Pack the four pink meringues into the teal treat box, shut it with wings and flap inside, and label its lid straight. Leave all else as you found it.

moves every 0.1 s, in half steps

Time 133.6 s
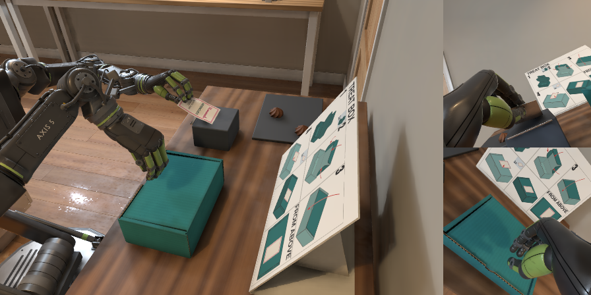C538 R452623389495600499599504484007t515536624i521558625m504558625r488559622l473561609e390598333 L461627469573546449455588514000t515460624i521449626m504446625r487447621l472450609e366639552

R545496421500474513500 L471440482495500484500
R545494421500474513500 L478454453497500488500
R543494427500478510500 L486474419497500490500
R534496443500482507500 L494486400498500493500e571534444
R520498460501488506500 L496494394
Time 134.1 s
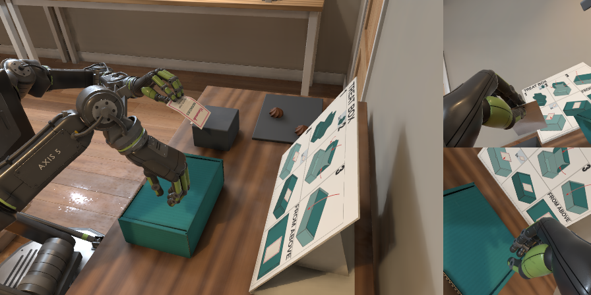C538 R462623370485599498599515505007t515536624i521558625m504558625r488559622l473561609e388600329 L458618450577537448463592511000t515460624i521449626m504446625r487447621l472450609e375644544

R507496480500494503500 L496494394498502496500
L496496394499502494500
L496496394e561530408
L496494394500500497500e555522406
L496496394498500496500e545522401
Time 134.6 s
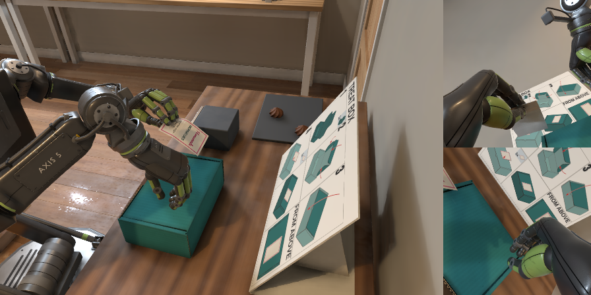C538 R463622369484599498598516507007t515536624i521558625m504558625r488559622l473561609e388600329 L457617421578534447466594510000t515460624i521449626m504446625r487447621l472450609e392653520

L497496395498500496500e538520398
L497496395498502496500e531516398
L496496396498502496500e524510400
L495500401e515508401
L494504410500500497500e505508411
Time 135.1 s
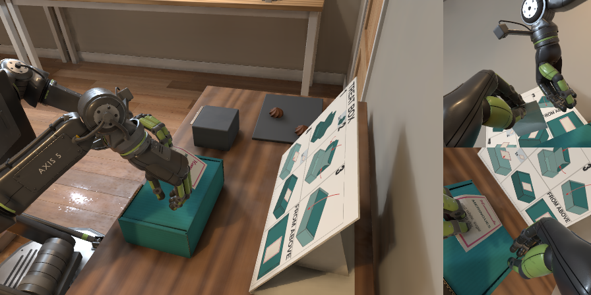C538 R463623368484599498598516506007t515536624i521558625m504558625r488559622l473561609e388600329 L456617392578531446469595510000t515460624i521449626m504446625r487447621l472450609e400657492

L489522439500500497500e494516442
L485540471e481528475
L485548493e477530497
L485544503499500502500
L485540506502500504500
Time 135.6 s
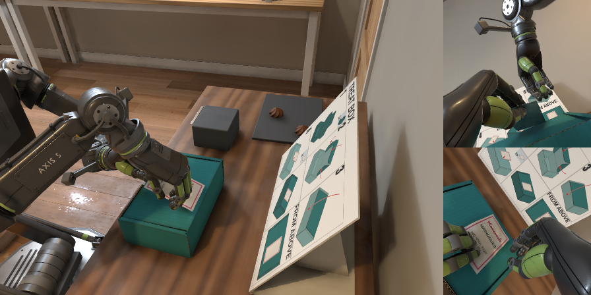C538 R463622369484599498598516506007t515536624i521558625m504558625r488559622l473561609e388600329 L452629386579531446469595510000t515460624i521449626m504446625r487447621l472450609e395663485

L488532506502502504500
L494518505500500503500
R499498502
hold
hold
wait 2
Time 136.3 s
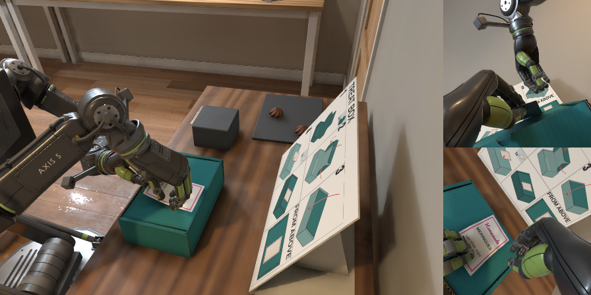C538 R463623368484599498598516506007t515536624i521558625m504558625r488559622l473561609e388600329 L451632386578533447468594510000t515460624i521449626m504446625r487447621l472450609e393666486

R498496506 L499496504
hold
R499496504
L498498503
hold
hold
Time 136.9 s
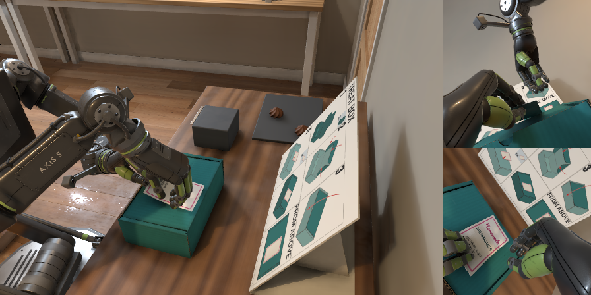C538 R463622369484599498598516506007t515536624i521558625m504558625r488559622l473561609e388600330 L451632387578533447468594510000t515460624i521449626m504446625r487447621l472450609e393666486

L493498502500498500500
L489498501500494500500
L486498499500492500500
L487498500500494500500
hold
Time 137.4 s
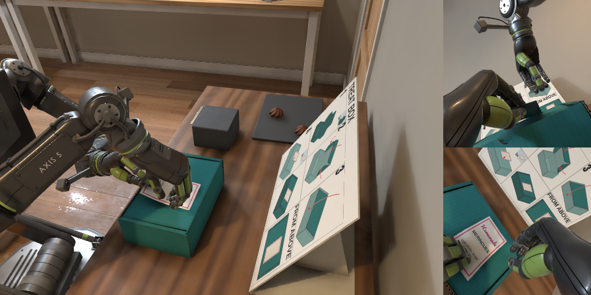C538 R463622369484599498598516506007t515536624i521558625m504558625r488559622l473561609e388600330 L449632387580533450467594509000t515460624i521449626m504446625r487447621l472450609e392667484

L498498503500498500500
hold
hold
R507510520
R517522541
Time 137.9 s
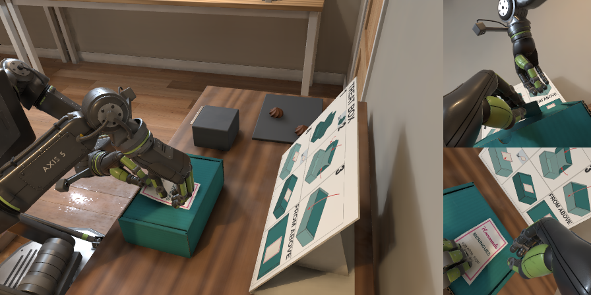C538 R464624372484599498598516506007t515535624i521558625m504558625r488559622l473561609e389600331 L449632387581533451467594509000t515460624i521449626m504446625r487447621l472450609e392667484

R524532554498498499500 Lt501496499i500502499
R525536557e525508539
R518534542e517508528
R507530520
R501528506
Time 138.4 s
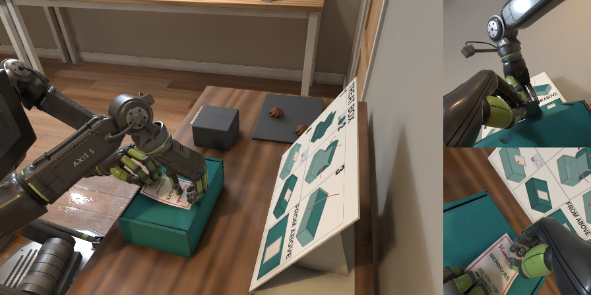C538 R470634382484599497598516507007t515535624i521558625m504558625r488559622l473561609e394603338 L449632387581533451467594509000t516460624i521448626m504446625r487447621l472450609e392668484

R499526502
R497518500
Ri500503502m500502501
Ri500504502 L499498502
Ri500505502m500503501
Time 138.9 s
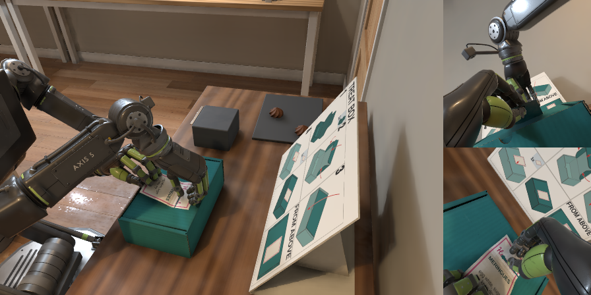C538 R470634382486599498599514507005t515535624i521554624m504556625r488559622l473561609e394604337 L449632387581533451467594509000t516460624i522448626m504447625r487447621l472450609e392668484

Ri501506502m500503501
R494516501i501507502
R489516501i501508503m500503502
R484518505m500503502
R480518507i501508503
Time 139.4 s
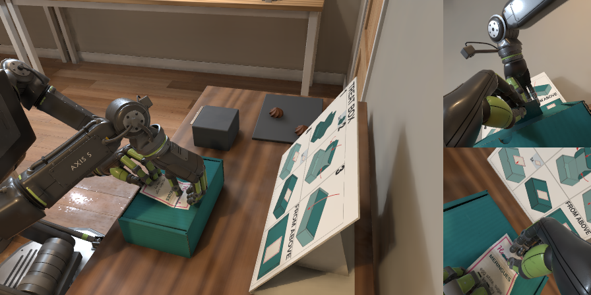C538 R469634382487599498599513507008t515535624i521558626m504559626r488559622l473561609e393604337 L449632387581533451467594509000t516460624i522448626m504447625r487447621l472450609e392668484

R478520509i501507502
R482522507
Ri501504500m500499499
hold
Ri501502500m500498499
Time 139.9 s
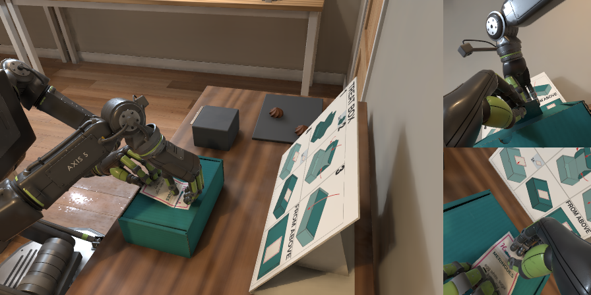C538 R467634382487599498599513507009t515535624i521561625m504559625r488559622l473561609e393605335 L449632387581533451467594509000t516460624i522448626m504447625r487447621l472450609e392668484

Ri501501501 L499498502500500503500t501498499
L502496501503500512500t500499500i500501500
Ri501501501 L503492500506500525500t500501500i500499500m500499500r500499500l500499500e522474494
Ri500501501 L503494500508500532500t500503500i500497500m500496500r500496500l500496500
L506496499510500533500t500505500i500495500m500494500r500494500l499495500
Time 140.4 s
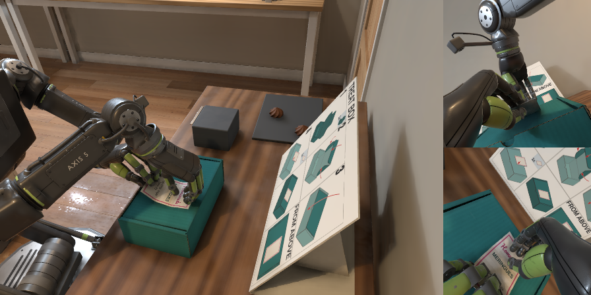C538 R467634382487599498599513507008t515535624i521558625m504558625r488559622l473561609e393605335 L450632387573550453450585513001t516462624i522446626m504444625r487445621l472448609e395663482

L506496499511500531500t500512500i500488500m500491501r500491500l499486500
Ri500502501 L504494498511502531500t499512500i500490500m500493501r500492500l500489500
L506496499510502533500t499511500r500494500l500491500
Ri501502501 L506498499510500530500t499507500m500498500l501495500
L499498502507500518500
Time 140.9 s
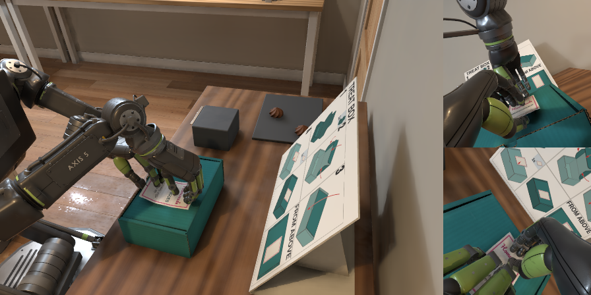C538 R467634383487599498599513507008t515535624i521558625m504558625r488559622l473561609e393605335 L451633386555573459428566521025t515476624i522435626m504436625r487435621l472435609e401655477

L490498503e504492501
L486498505t500501500e502498504
L485496506t501499500
Ri500507502m500502501 L487496507t501496501i499501500
Ri500507502 L489498504t500495501
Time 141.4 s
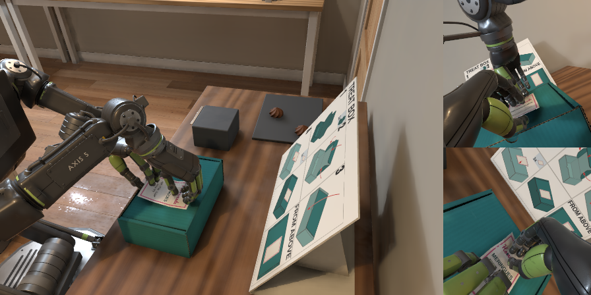C538 R467634383486599498599514507005t515535624i521555624m504557625r488559622l473561609e393605336 L448632387554573459428566522023t515474624i521436626m504436625r487435621l472434609e401655478

Ri500508502 L489498504t500496500
Ri500509502m500502501 L489498504
Ri501509503 L489498504
Ri501510503m499503502 L489496504
hold
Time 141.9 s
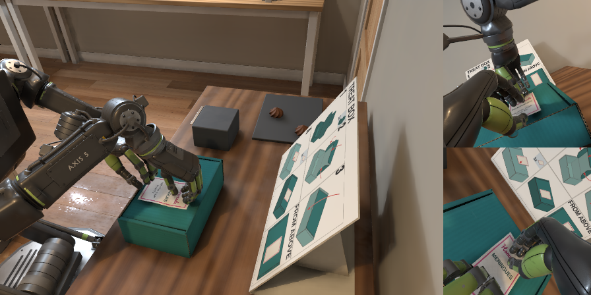C538 R467634383486599498599514507006t515535624i521555624m504557625r488559622l473561609e393605336 L445632388555573459428566522020t515471624i521436626m504436625r487435621l472434609e401655478

Ri501511503
Rm500503502
Ri500512503m500504502
hold
hold
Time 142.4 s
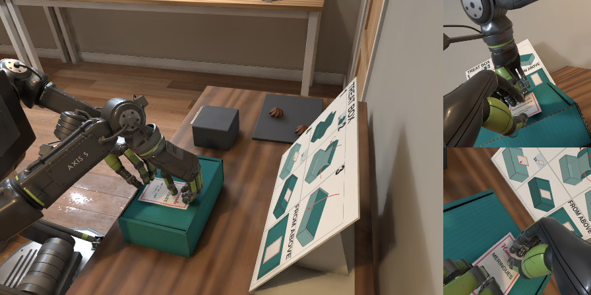C538 R467634383486599498599514507007t515535624i521556625m504557625r488559622l473561609e393605336 L445632388555573459428566522020t515471624i521436626m504436625r487435621l472434609e401655478

Ri501513504 L500500500
R498518499m500504502
hold
Ri501514503
L502500501
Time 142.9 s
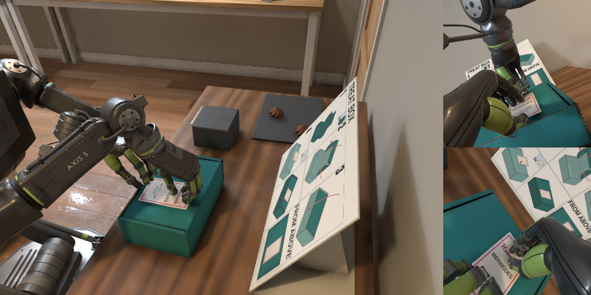C538 R466634383486599498599514507007t515535624i521556625m504558625r488559622l473561609e393605336 L445632388555573459428566522020t515471624i521436626m504436625r487435621l472434609e401655478

Ri501515503
hold
L506498512500498497500
Ri501515503 L520496536499498492500
Ri501516503 L534496561497498485500
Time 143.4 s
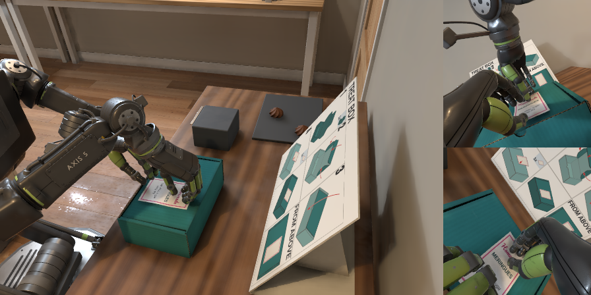C538 R466634383486599498599514507007t515535624i521557625m504559625r488559622l473561609e393605336 L448632393558570459431569521020t515471624i521436626m504436625r487435621l472434609e401656481

L545494582497496478500e492508587
R492520501 L549492593498496476500e486504597
R475520506i501516503 L550492596498496476500e477506593
R461520511m500501501 L546498585498496476500e472508579
R453522515 L534508561499498482500
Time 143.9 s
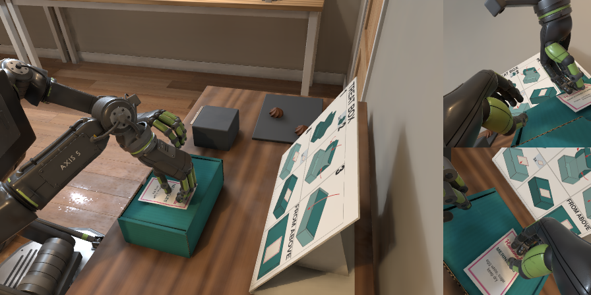C538 R462633383488599498599512506015t515535624i520569627m504561627r488559622l473561609e391605333 L461630416573555460447583517020t515471624i521436626m504436625r487435621l472434609e396658505

R449526517i501505501m500498499 L521518539499498489500
R449526517i501500501m500497499 L509526517
R448528515i501494500 L504528505
R447530517i501485499
R447530517i502477497
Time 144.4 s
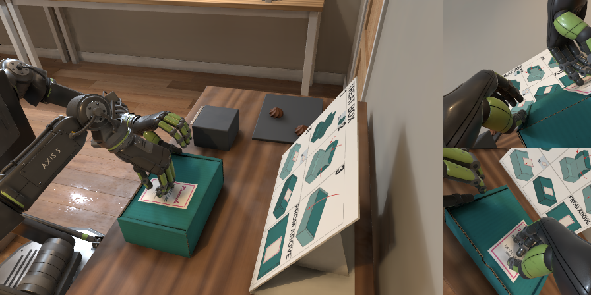C538 R451633387490600498599510506019t515535624i520580629m504558626r488559622l473561609e388606328 L463634420575552460450585516014t516465623i521436626m504436625r487435621l472434609e392662509

R451530515i502473496e496502495 Lt499508502
R463520509i501474494 L503510500t499509502
R483496502i500486496 Lt498510502
R514482498m500501500 Lt498511502
R550482498498500503500i500504501 Lt498512502
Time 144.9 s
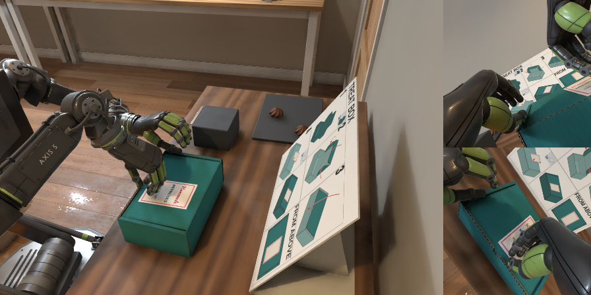C538 R448633389485599497599515507003t515535624i521549623m504558625r488559622l473561609e388604328 L463634420575552460450585516014t516465623i521436626m504436625r487435621l472434609e392661509

R576490496i500508503 Lt498513502
R595494495497500500500i500508502 Lt498514502
R593496493 Lt498515502
R578500494497500498500 Lt498516502
R555508494 Lt497517502
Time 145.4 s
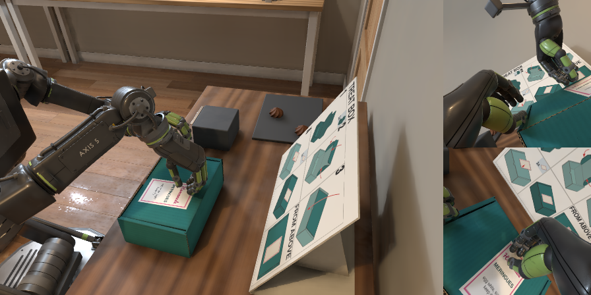C538 R470633387484599495598517507008t515535624i521557625m504558625r488559622l473561609e396603342 L463634420575552460450585516016t516466624i521436626m504436625r487435621l472434609e392661509

R527520498 Lt497517502
R508522499e500506497 Lt497518502
R500516500i500502501 Lt497518502
R498508499 Lt497519502
R496492499i500505503 Lt497519502
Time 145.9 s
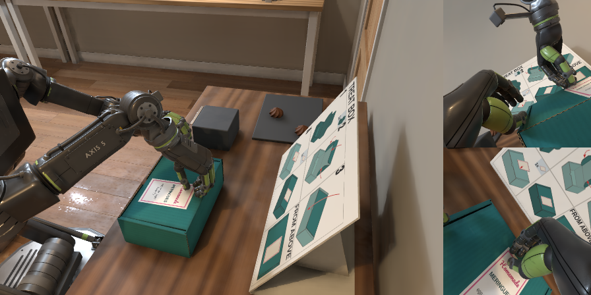C538 R473634387485599495599515507006t515535624i521555624m504557625r488559622l473561609e397603344 L463634420576552460450585516017t516468624i521436626m504436625r487435621l472434609e391661509

R488484499i500506503 Lt497520502
R472488501 Lt496520502
R466502502i500499499 Lt496521502
R478518503 Lt496522502
R481522505
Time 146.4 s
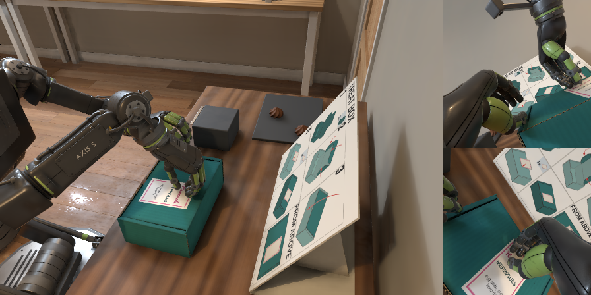C538 R468634387486599495599514506007t515535624i521557625m504558625r488559622l473561609e395604340 L463634420576552460450585516017t515468624i521436626m504436625r487435621l472434609e391661509

R468518508 Lt496522502
R452518514 Lt496523502
R444518517
R441516518i500504502e487504477 Lt496523502
R440516519e489500481 Lt496524502
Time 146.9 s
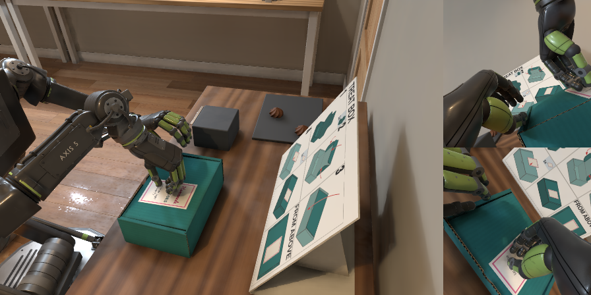C538 R455635391487599495599513506007t515535624i521556624m504558625r488559622l473561609e392605334 L463633420576551460450585516018t515468624i521436626m504436625r487435621l472434609e392661509

R443516519i500505502 Lt496524501
R449514517498498506500 Lt496525501
R460508512
R478492506i501504502 Lt496525501
R490484503
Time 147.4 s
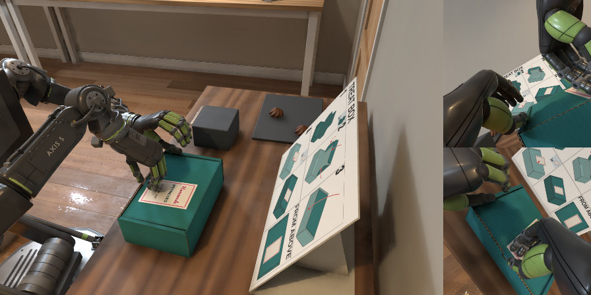C538 R446634394485599494599515507009t515535624i521561627m504558625r488559622l473561609e391604332 L463633420576551460450585516018t515469624i521436626m504436625r487435621l472434609e392661509

R499486502i501500500
Ri500497499 Lt496526501
hold
hold
Lt496526501
Ri500499499
Lt496527501
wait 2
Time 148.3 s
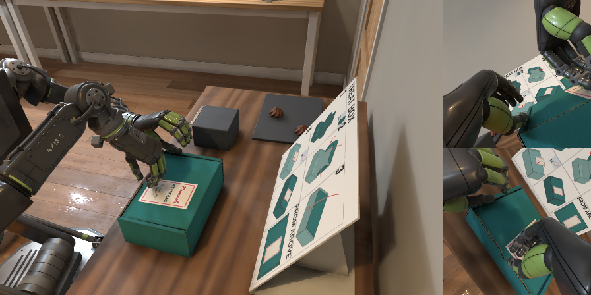C538 R446633394485599494599516507007t515535624i521557625m504558625r488559622l473561609e391603332 L463633420576551460450585516019t515470624i521436626m504436625r487435621l472434609e392661509

R517498488501500498500
R535498471503500500500 Lt496527501
R551498456507502500500 Lt496528501
R563496447508502499500
R567496443507502500500
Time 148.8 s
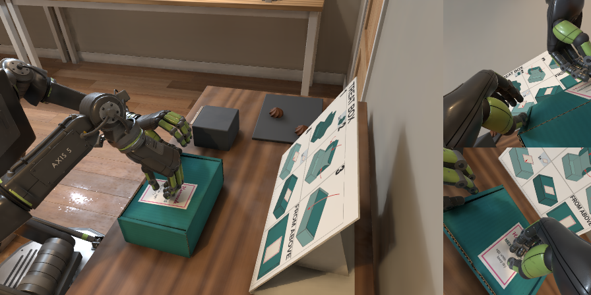C538 R458632383484599499599516507007t515535624i521558625m504558625r488559622l473561609e390605331 L463633420576551460450585516019t515470624i521436626m504436625r487435621l472434609e392661509

R561498446507502500500
R549502459506500499500
R533508473504500498500
R517516485e496502495 Lt496529501
R505522496e496506495
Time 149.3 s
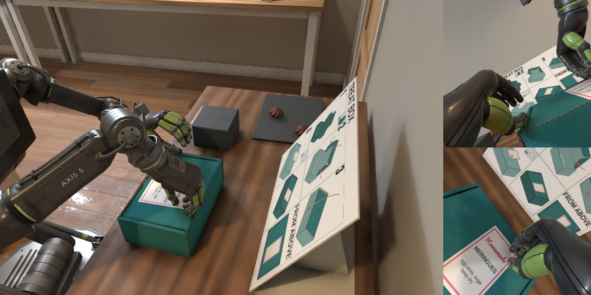C538 R468634375485599504599515507006t515535624i521556625m504557624r488559622l473561609e391606332 L463633420576551460450585516019t515470624i521436626m504436625r487435621l472434609e392661509

R500516500
R497512500i500503501
R496500499i500504502m500503502
R494486501m500504502
R486488509i500504502m500503502
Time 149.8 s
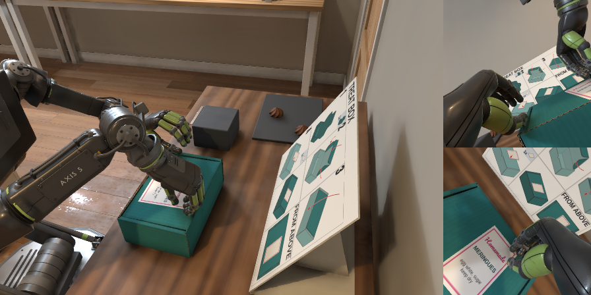C538 R468633375485599504599515507009t515535624i521559626m504559626r488559622l473561609e391606332 L463633420576551460451586516019t515470624i521436626m504436625r487435621l472434609e392662509

R478498519i500501500m500501500 Lt496529501
R482514514i500499500m500499500
R487522507i500498499m500499499
R473520509
R455520513
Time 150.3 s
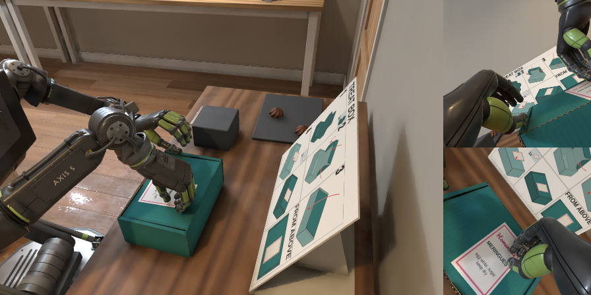C538 R462635378486599504599513507006t515535624i521556624m504557624r488559622l473561609e389607329 L463633420576551460451586516020t515471625i521436626m504436625r487435621l472434609e392662509

R445518516i500502501m500501501
R444516517i500503501
R443516519
R443518519i500504501m500502502e486504482 Lt496528500
R447516517e485502481
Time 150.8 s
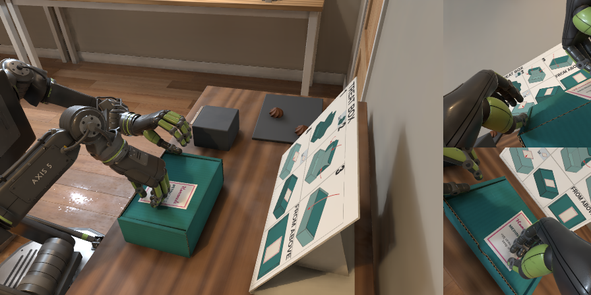C538 R448635383487599504599513507007t515535624i521557625m504557625r488559622l473561609e385608323 L463633420576551460451586516020t515471625i521436626m504436625r487435621l472434609e392661509

R455516513e488502486
R473516509i501503502
R486516505m500503502
hold
R495518504i501502501
R495514504 L502514501t496528501
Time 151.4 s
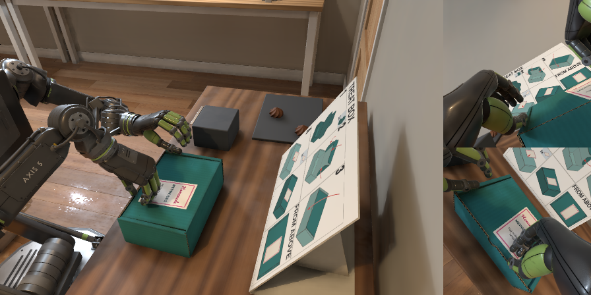C538 R444635384487599504599513506008t515535624i521558626m504558626r488559622l473561609e383607322 L463633420576551460451586516019t515470624i521436626m504436625r487435621l472434609e392661509

R495490504i501502500 L502490501
R493462502t500495500i500507500m499507501r500505500l500505500 L499460504t497533499i500493500m500493500r500494500l500493500
R484434491t500483500i500518499m499518499r500512500l500512500 L491438521503500510500t498539495i500481500m500482500r500482500l499483500e531446516
R465422476t500472500i499525499m500522499r500527500l498524501 L484426541507500518500t500540491i500472500m500475501r500473501l499474499
R442428461t500464500i500533499m500533499r500534500l498532496 L477426563508500526500t502526493i500469500m500469501r501470502l500474495
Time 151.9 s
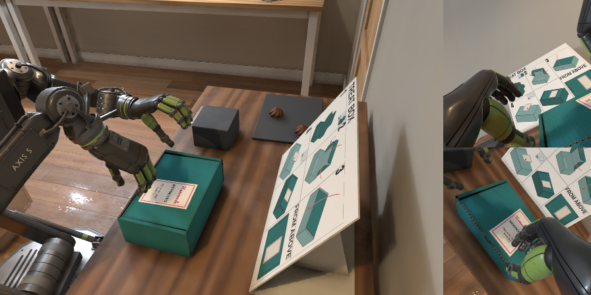C538 R440623382485599503599515507039t515521625i521575626m503575626r488571622l472574611e382602321 L463622424572558462444581518078t513512622i521419626m504420626r487419622l471417610e398651512

R429440448t500470499i500528499m501528500r500529501l498529493 L473434578510500533500t502504500i500478499m500476500r501476500l501482494
R427444444t500480498i500518499m500523499r500519499l501518492 L473440585512500537500t501494502m500483498r500485499l501491496
R430446446t500490498r500510499 L474444583512502537500t501492503i500495498
R443458456i500504499r500507499l501505497 L479454567510502530500m500497499l499494497
R458470470r500505500 L484468548507500520500e496452525
